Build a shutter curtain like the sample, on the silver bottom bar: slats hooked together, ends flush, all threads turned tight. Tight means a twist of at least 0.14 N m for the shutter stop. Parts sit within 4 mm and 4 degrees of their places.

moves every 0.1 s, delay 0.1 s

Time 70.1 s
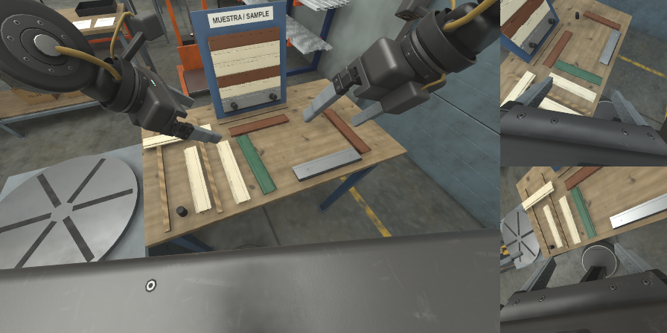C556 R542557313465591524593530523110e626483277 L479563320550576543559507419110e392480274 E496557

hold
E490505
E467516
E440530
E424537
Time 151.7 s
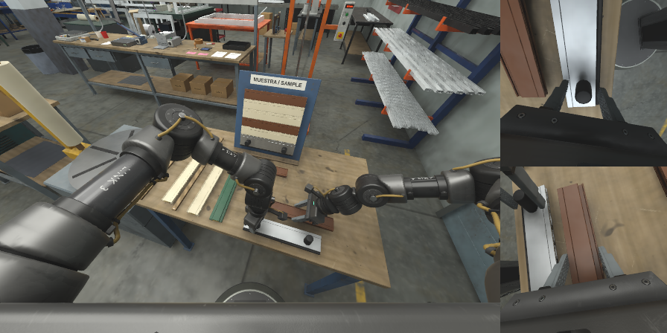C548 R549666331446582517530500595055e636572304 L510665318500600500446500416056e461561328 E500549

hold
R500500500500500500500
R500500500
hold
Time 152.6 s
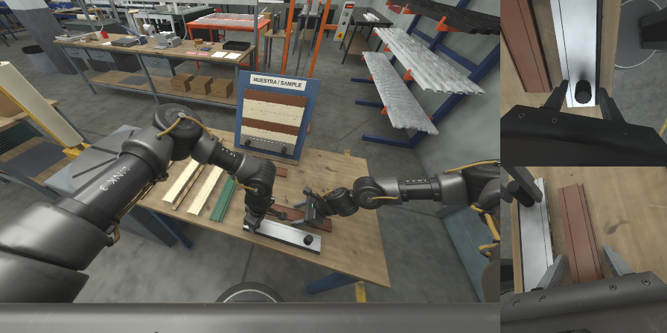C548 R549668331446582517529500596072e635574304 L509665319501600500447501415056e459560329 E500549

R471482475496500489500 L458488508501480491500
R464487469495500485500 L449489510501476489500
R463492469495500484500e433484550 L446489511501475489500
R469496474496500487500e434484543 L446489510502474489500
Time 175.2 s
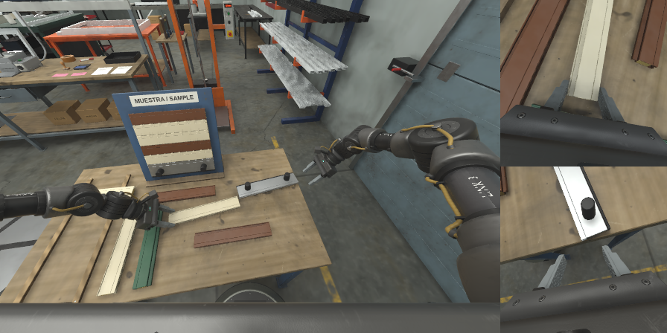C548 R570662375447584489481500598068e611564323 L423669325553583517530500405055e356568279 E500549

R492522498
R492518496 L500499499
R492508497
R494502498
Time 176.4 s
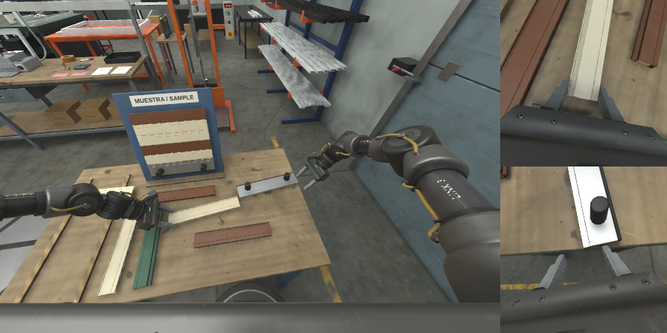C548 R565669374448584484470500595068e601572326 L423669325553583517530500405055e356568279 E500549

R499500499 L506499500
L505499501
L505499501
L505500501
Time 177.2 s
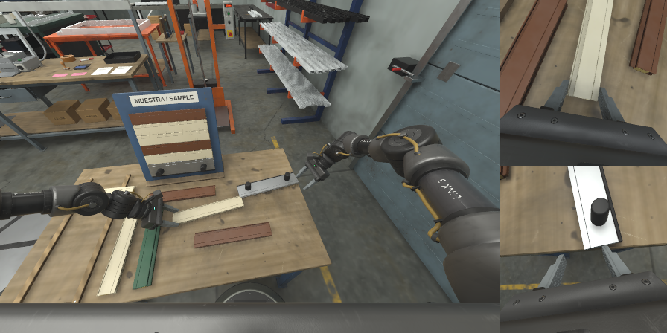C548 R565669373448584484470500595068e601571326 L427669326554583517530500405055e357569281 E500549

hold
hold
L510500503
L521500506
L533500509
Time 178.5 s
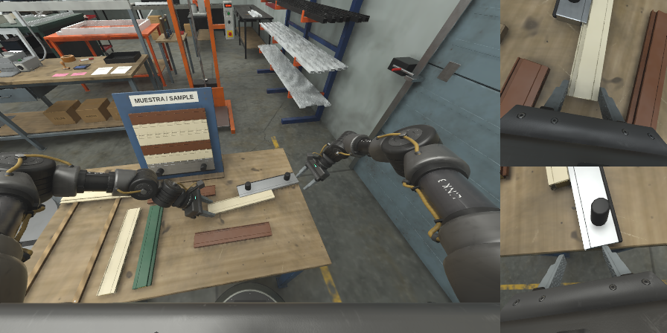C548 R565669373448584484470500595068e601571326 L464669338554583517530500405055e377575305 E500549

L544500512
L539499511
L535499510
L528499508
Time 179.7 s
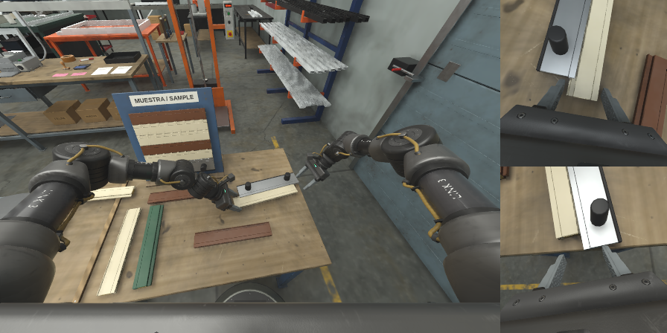C548 R565669373448584484470500595068e601571326 L489669345553583517530500405068e400580319 E500549

L486500495501500498500
L482500494501500498500
L482500494501500498500
L486500494500500498500
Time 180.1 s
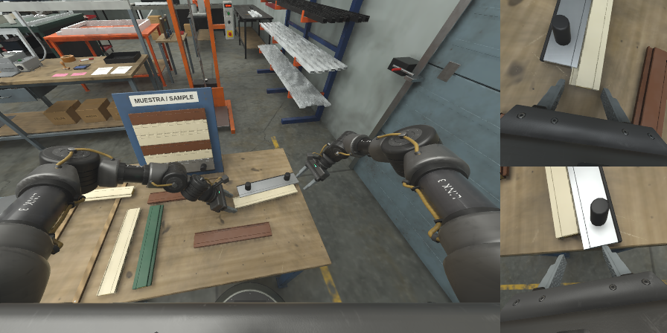C548 R565669373448584484470500595068e601571326 L483669344555581518530500405068e395580316 E500549

L492500492
L500499485e496499498
L507500477
L511500484
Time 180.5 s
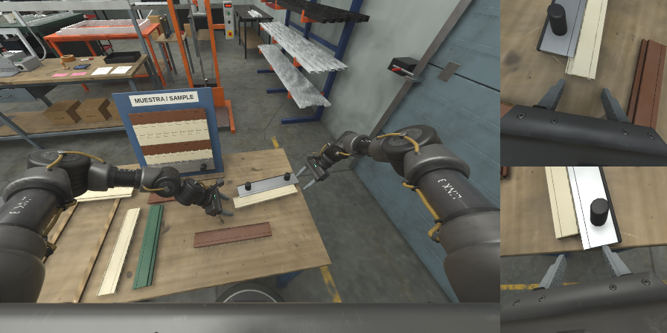C548 R565669373448584484470500595068e601571326 L481669338556581518530500405068e390580313 E500549

L514500495
L518499505
L521500507
L520500506
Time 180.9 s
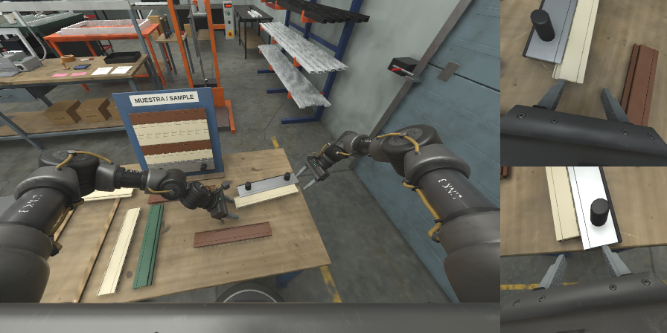C548 R565669373448584484470500595068e601571326 L487669337556581518530500405068e393581315 E500549

L516501504
hold
L503500501
hold
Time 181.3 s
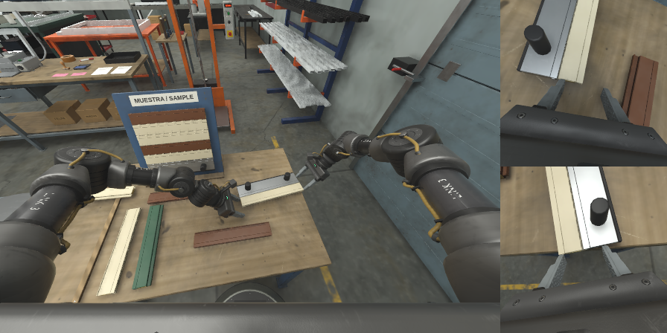C548 R565669373448584484470500595068e601571326 L493669338556581517530500405068e399582318 E500549

hold
L495492499
L490484496500501500508
L480479486500502501500
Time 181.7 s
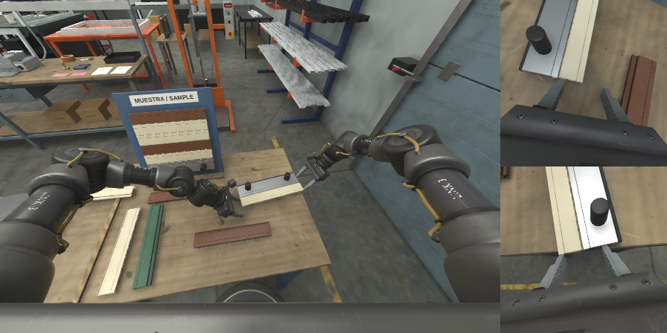C548 R565669373448584484470500595068e601571326 L491667338556581518530500405068e398581317 E500549

L470482475500503502500
L462488467499504502500
L459494463499504502500e463488478
L458496462499504502500
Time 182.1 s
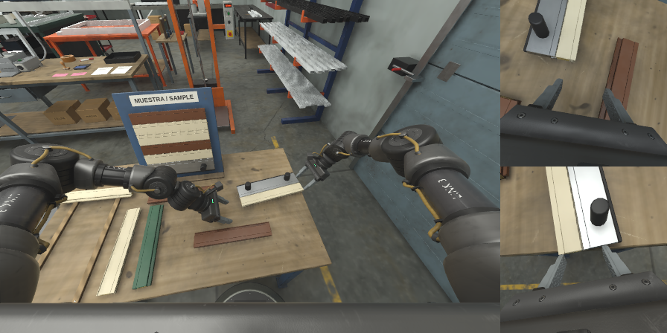C548 R565669373448584484470500595068e601571326 L479661327555582515526500403076e387575313 E500549

L458497463499504503500
L459498463499505503500
L461498465499505502500
L469498472499503502500
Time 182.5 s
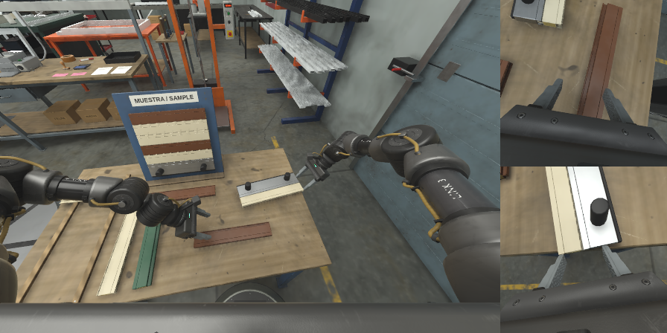C548 R565669373448584484470500595068e601571326 L462659312553584511520500402076e371572300 E500549

L477498479499502502500
L488499489
L496500497500501500500
hold
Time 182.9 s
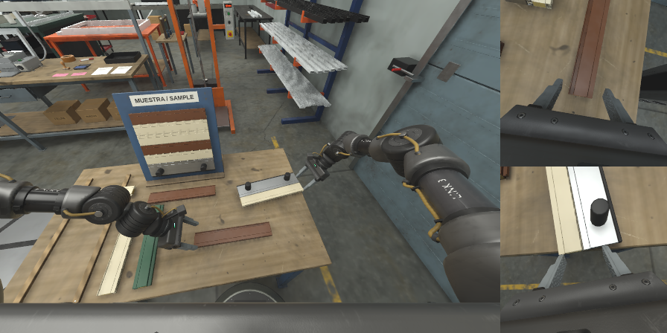C548 R565669373448584484470500595068e601571326 L454659304551585509517500401076e363570291 E500549

hold
L500507500
L500514500
L500520500e505510503
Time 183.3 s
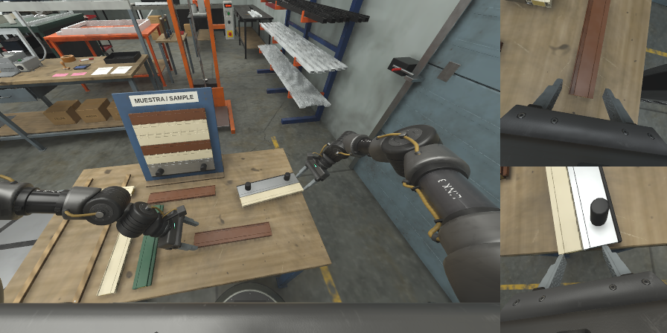C548 R565669373448584484470500595068e601571326 L454661305552585509517500401076e363570290 E500549

L500521500
L500518500
R500500500 L500513500
L500506500
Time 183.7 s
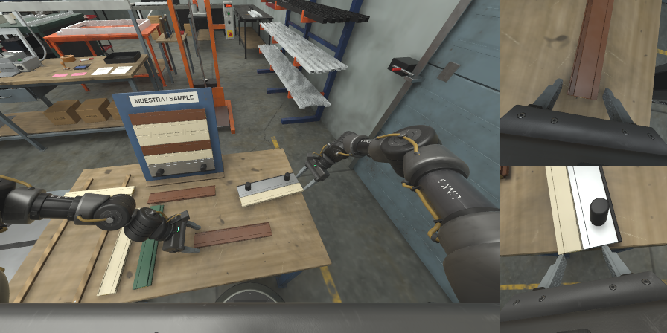C548 R565670373448584484470500595068e601572326 L454669305552585509517500401076e365575291 E500549

hold
hold
L500499500500500500460
L500500500500500500460
L500500500500500500460
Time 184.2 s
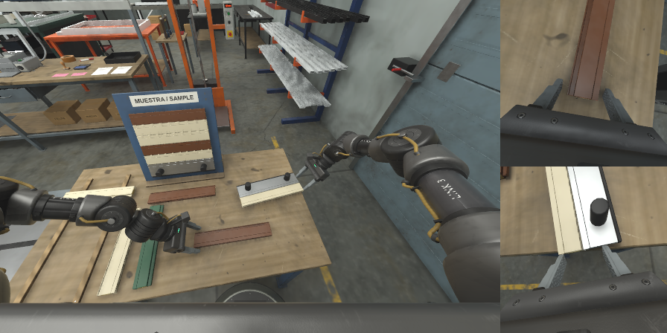C548 R565670373448584484470500595068e601572326 L454670305552585509517500401076e365576291 E500549

L500500500500500500460
L500499500500500500460
L500500500500500500490
R501500499 L500498500500500500490
R506500494 L499491500500500500490
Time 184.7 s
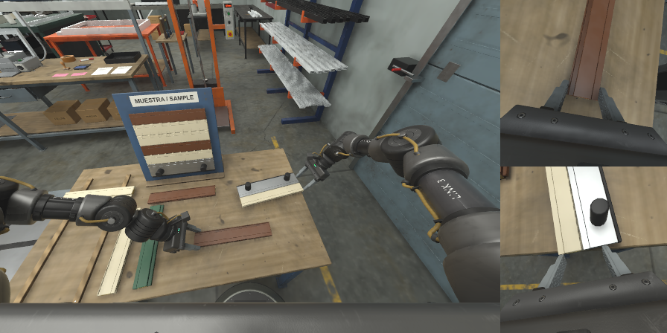C548 R565670373448584484470500595068e601572326 L454670305552585509517500401055e365576291 E500549

R510500488 L495483501
R512499480 L482481506500498501500
R510499475499500501500 L468484510500496501500
R504499478 L457491514500494501500
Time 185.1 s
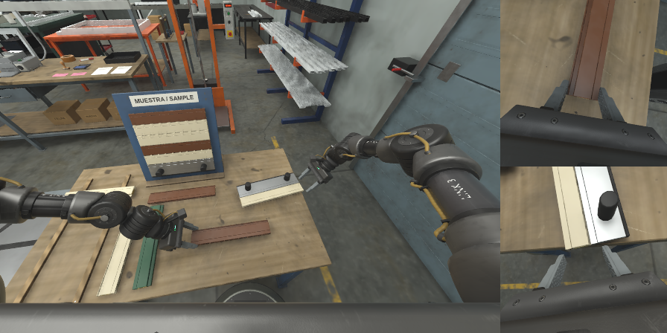C548 R568670369448584484470500595068e606569324 L451664305551586509518500402055e362572289 E500549

R498499485500500500500 L451497515500494501500
L452501515499494501500e485487475
L457504514499494501500
R500501500 L472509511500496501500
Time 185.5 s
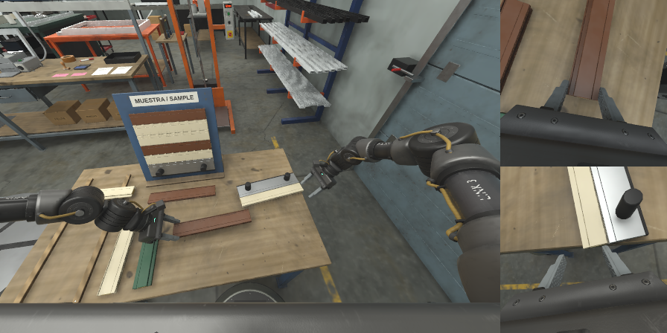C548 R569669363448584484470500596068e613567322 L432662311549586513526500403055e354566277 E500549

L488515505
L501516502
L505514502
L504508502
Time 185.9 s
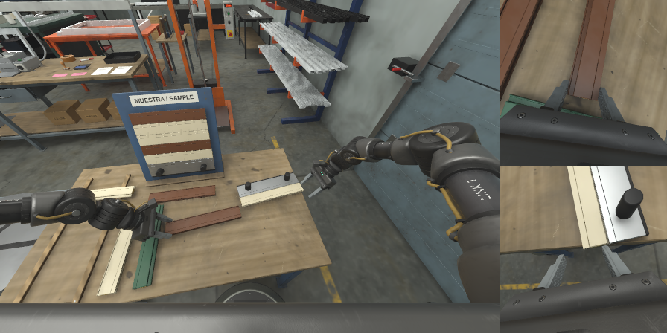C548 R568669363448584484470500596068e612567322 L424666314547587514529500404055e353566275 E500549

L501503500500499501500
L501500500
hold
hold
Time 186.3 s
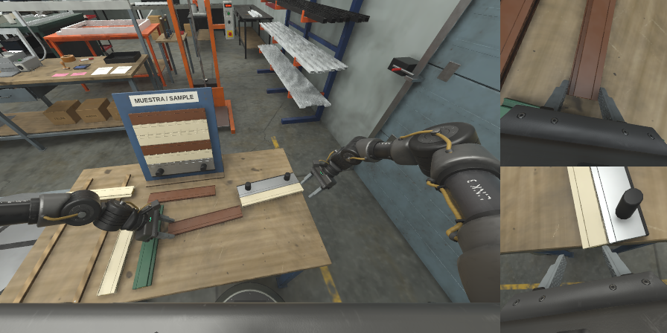C548 R568669362448584484470500596068e612567322 L426669314547587515529500404055e354568276 E500549

L502500500
L504500500
L506500501
L506500501
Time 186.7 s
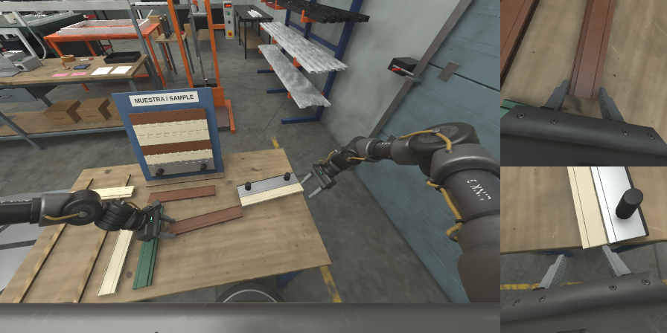C548 R568669362448584484470500596068e612567322 L426669314547587515530500404055e355568277 E500549

L506500501
L506500501
L506500501
L504500500
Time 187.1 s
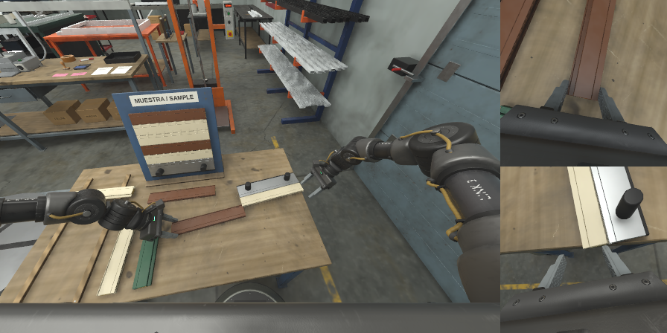C548 R568669363448584484470500596068e612567322 L429669315547587515530500404055e356569279 E500549

hold
hold
L509500503
L520500506
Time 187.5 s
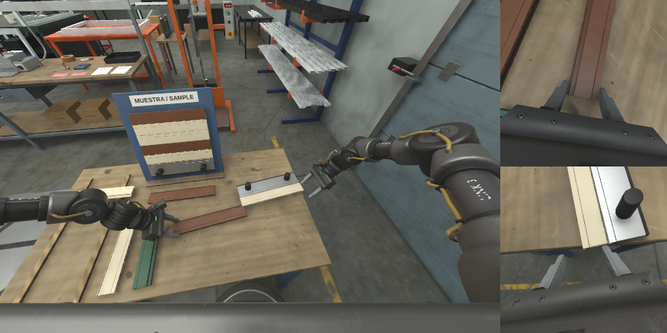C548 R568669362448584484470500596068e612567322 L430669315547587515530500404055e356569279 E500549

L533500510
R500501500 L540499512e524507533
L544499513e528507536
L544499513e530508534
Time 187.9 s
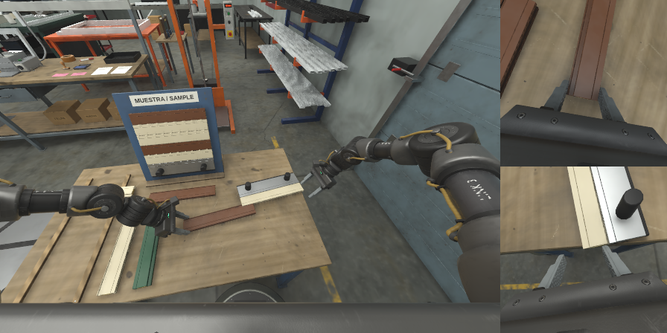C548 R568669362448584484470500596068e612567322 L442670319547587515530500405055e363572289 E500549

L544500512e531508532
L544500512
L544500513
L544500513
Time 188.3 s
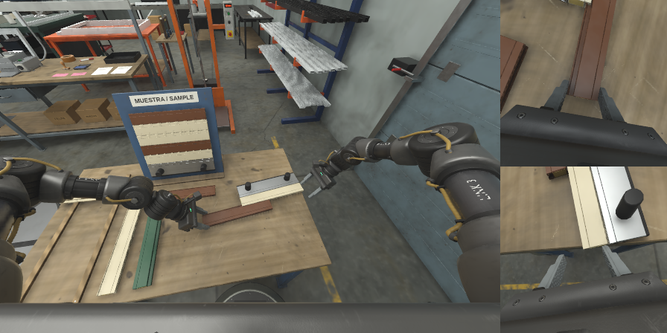C548 R568669362448584484470500596068e612567322 L460670325547587515530500404055e376575304 E500549

L545500513
L544500513
L539500512
L534500510e531502516
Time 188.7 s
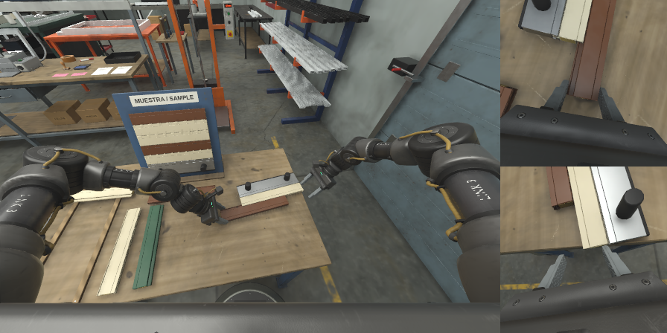C548 R568669362448584484470500596068e612567322 L478670330547587514530500404055e391578315 E500549

L528500508
L522500506500500499513
L512500504
L504500501
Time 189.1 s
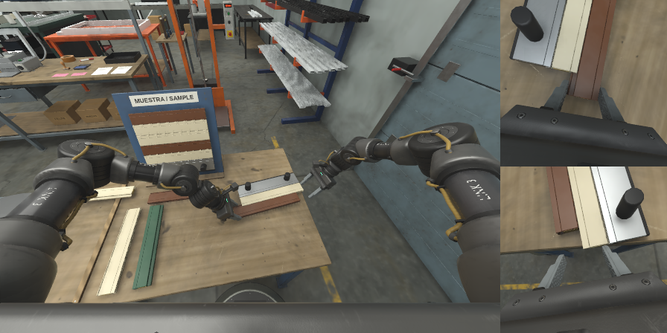C548 R568669362448584484470500596068e612567322 L491670334547587514530500405055e403579320 E500549

hold
L499499499
L493499498
L486499496501500499500
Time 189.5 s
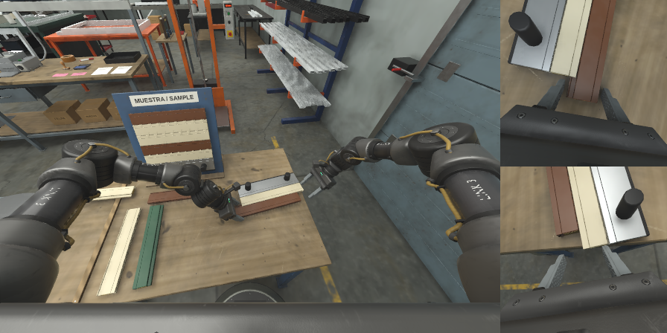C548 R568669362448584484470500596068e612567322 L492670334547587514530500405068e404579321 E500549

L482500495501500498500
L482500495501500497500
L485500498
L489500501
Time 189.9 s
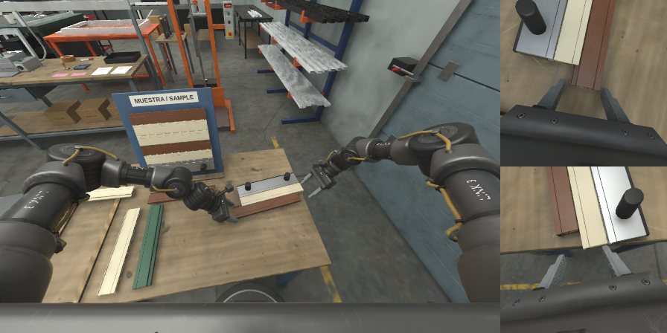C548 R568669362447584484470500596068e612567322 L486670333549586515530500405068e396580317 E500549

L492500511
L495500519
L502500517
L510500510
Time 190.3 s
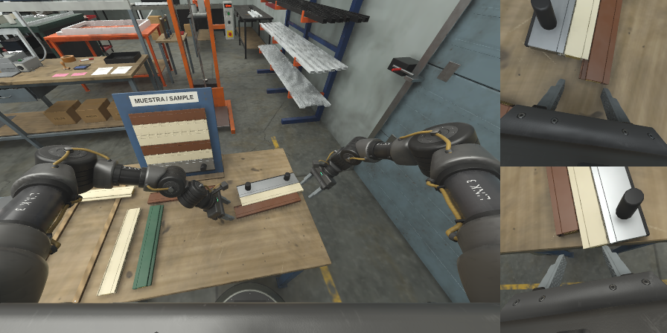C548 R568669362447584484470500596068e612567322 L481670337550585516530500405068e393579316 E500549

L517499506
L521499505
L519500505
L515500504e515499507
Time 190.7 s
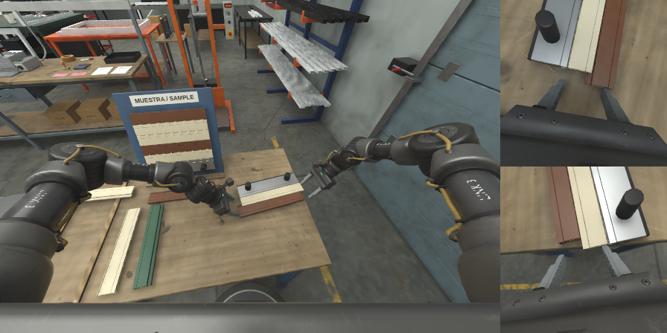C548 R568669362448584484470500596068e612567322 L487670340550585516530500404068e399579319 E500549

L508500502
hold
hold
L495491499
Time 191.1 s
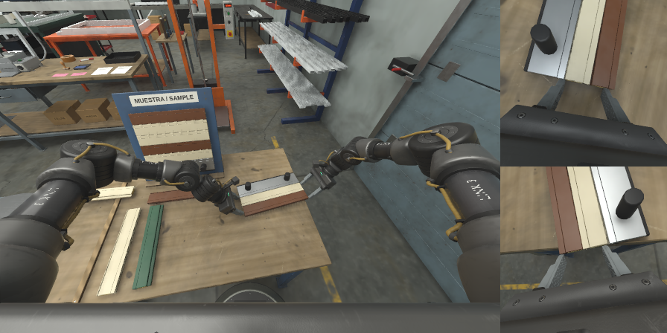C548 R568669362448584484470500596068e612567322 L491670341550585516530500405068e403579320 E500549

L489482499500498500508
L474479502500489500500
L459483505500478499500
L447490509501470499500
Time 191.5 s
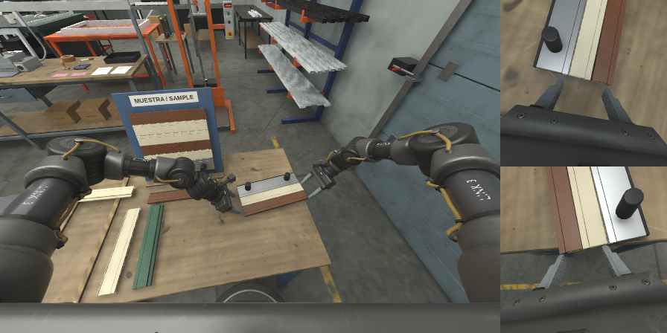C548 R568669362447584484470500596068e612567322 L487664341549585519535500406076e397575319 E500549

L442495510501467499500e461496476
L441498510501467500500
R501500500 L441498510501466500500
L441498508500466500500
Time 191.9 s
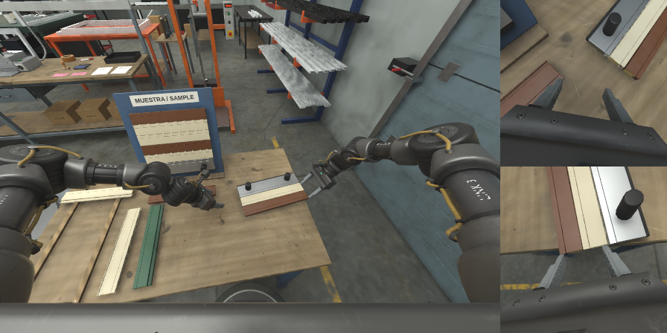C548 R568669362448584484470500596068e613567322 L467661344539585537568500427076e382573309 E500549

L440498508501467500500
L439498508501467500500
L440498507501467500500e485492487
L440498508501466500500e490492491
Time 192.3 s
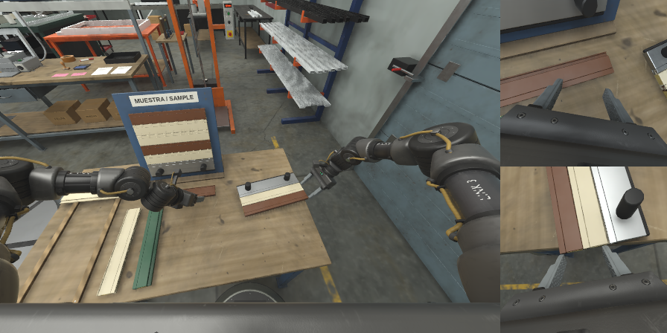C548 R568669362448584484470500596068e612567322 L439660348514584552596501473076e371573300 E500549

L439498507501466500500e494492493
L440498506501466500500
L440498505501466501500
L439498505500466501500
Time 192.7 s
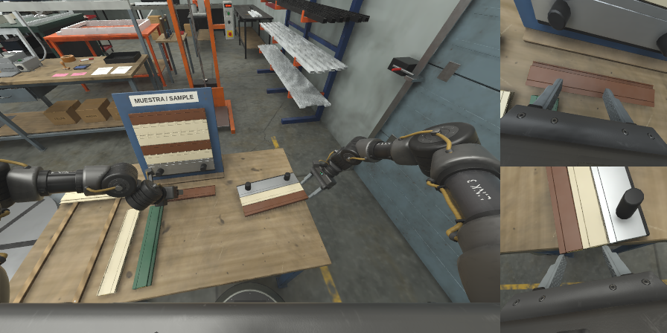C548 R568669362447584484470500596068e612567322 L417659350492583555599500515076e367569296 E500549

L439498505500467501500
L439497504500466502500e503494506
L441497503500466502500e506495508
L441497503500466502500e505498507
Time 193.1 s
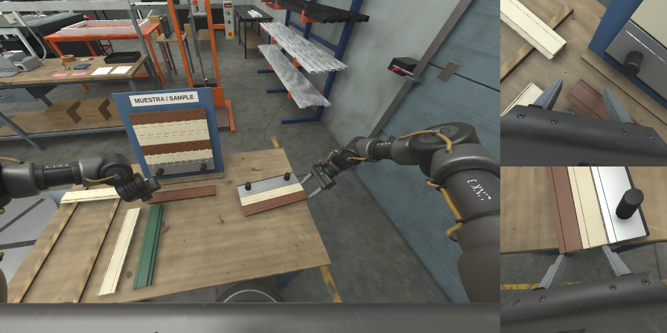C548 R568669362448584484470500596068e612567322 L388658351464583543577500564076e366568296 E500549

L440498503500466501500e506501506
L441498502500466501500e506501507
L443497502500466501500e510501511
L445498501500467501500e514504514
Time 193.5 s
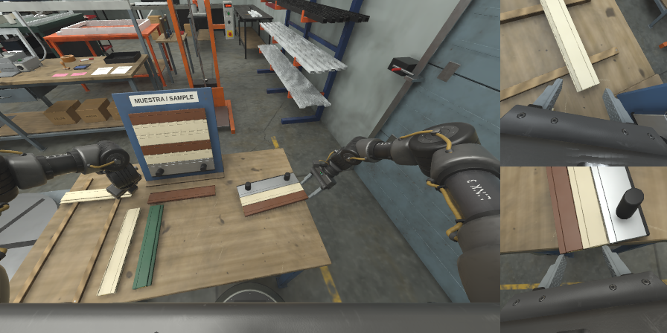C548 R568669362448584484470500596068e612567322 L363657352447582522538500592076e368567298 E500549

L449498502500469501500e518506517
L458498501500474501500
L470499501500482501500
L485499501500491501500
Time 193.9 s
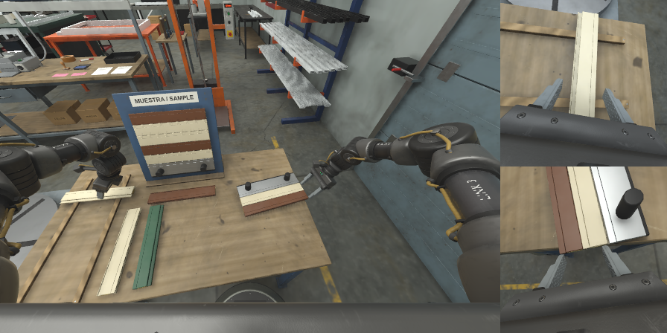C548 R568669362448584484470500596068e612567322 L342657352442581497495501600076e374569304 E500549

L495499500
hold
L500499500500500500500
hold
